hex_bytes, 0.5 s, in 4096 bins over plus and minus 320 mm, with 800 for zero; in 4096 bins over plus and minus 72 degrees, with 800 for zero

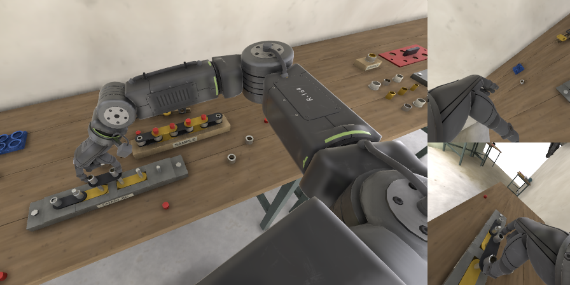R -269 439 251, 1 100 -3, -94 0 -34, 42, tips 12 3 104, 12 77 106, 5 37 53, -9 36 47, -18 35 42. L -565 225 61, 0 100 0, 54 0 -84, 81, tips 13 10 103, 18 -89 104, 3 -90 105, -11 -90 102, -24 -88 86. Base. Head -33 51. Camera 526, 0 78 62, 100 0 0

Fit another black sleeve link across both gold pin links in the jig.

7FD8008C2800800800ABC80B801800800800800800800800800800800800800800800800800800800800000800800800800800800800800800800800800800800800800800800800800
